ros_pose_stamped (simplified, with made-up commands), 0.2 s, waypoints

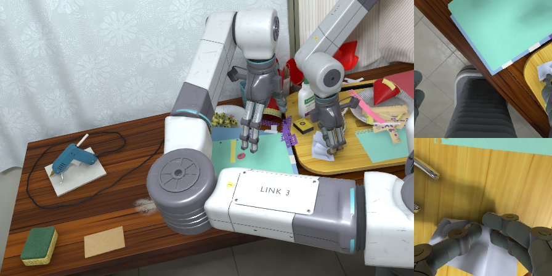R 437 -213 45, -7 -5 -100, -78 63 3, 4, tips 0 -10 142, 12 8 143, -12 15 144. L 489 12 257, 0 0 -100, 0 -100 0, 126, tips 0 75 145, 12 -74 147, -12 -74 147. Camera 24 723 917, 53 -58 -62, -80 -58 -14
right_pose: {position: {x: 0.4366, y: -0.2131, z: 0.0451}, orientation: {x: 0.431, y: -0.901, z: 0.006, w: 0.043}}
right_gripper: {position: 0.0038}
right_thumb: {thumb_x: 0.0000, thumb_y: -0.0098, thumb_z: 0.1417}
right_index: {index_x: 0.0115, index_y: 0.0076, index_z: 0.1431}
right_middle: {middle_x: -0.0115, middle_y: 0.0146, middle_z: 0.1442}
left_pose: {position: {x: 0.4894, y: 0.0115, z: 0.2568}, orientation: {x: -1.000, y: 0.000, z: 0.001, w: 0.001}}
left_gripper: {position: 0.1261}
left_thumb: {thumb_x: 0.0000, thumb_y: 0.0752, thumb_z: 0.1454}
left_index: {index_x: 0.0115, index_y: -0.0741, index_z: 0.1465}
left_middle: {middle_x: -0.0115, middle_y: -0.0741, middle_z: 0.1465}

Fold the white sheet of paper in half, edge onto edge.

right_pose: {position: {x: 0.4372, y: -0.2150, z: 0.0408}, orientation: {x: 0.430, y: -0.902, z: 0.009, w: 0.045}}
right_gripper: {position: 0.0000}
right_thumb: {thumb_x: 0.0000, thumb_y: -0.0038, thumb_z: 0.1397}
right_index: {index_x: 0.0115, index_y: 0.0058, index_z: 0.1425}
right_middle: {middle_x: -0.0115, middle_y: 0.0046, middle_z: 0.1422}
left_pose: {position: {x: 0.4890, y: 0.0112, z: 0.2567}, orientation: {x: -1.000, y: 0.000, z: 0.000, w: 0.001}}
